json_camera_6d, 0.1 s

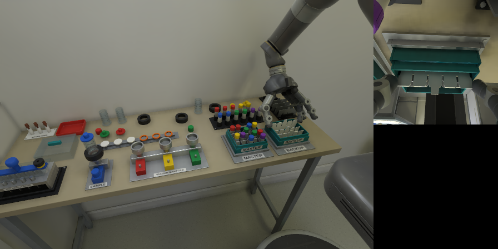R 378 -18 790, 16 99 3, 98 -16 12, 104, tips 0 -66 176, 30 100 174, 0 61 178, -30 100 173. Base. Camera 554, -4 -78 -62
{"arm": {"position": [0.378, -0.018, 0.790], "rotation": [-0.124, -0.009, 0.992, 0.980, -0.161, 0.121], "gripper": 0.104, "thumb": [0.000, -0.066, 0.176], "index": [0.030, 0.100, 0.174], "middle": [0.000, 0.061, 0.178], "ring": [-0.030, 0.100, 0.173]}, "base": [0.000, 0.000, 0.000]}

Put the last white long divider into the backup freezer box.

{"arm": {"position": [0.378, -0.018, 0.790], "rotation": [-0.124, -0.010, 0.992, 0.979, -0.161, 0.121], "gripper": 0.089, "thumb": [0.000, -0.065, 0.176], "index": [0.030, 0.100, 0.173], "middle": [0.000, 0.059, 0.178], "ring": [-0.030, 0.100, 0.173]}, "base": [0.000, 0.000, 0.000]}
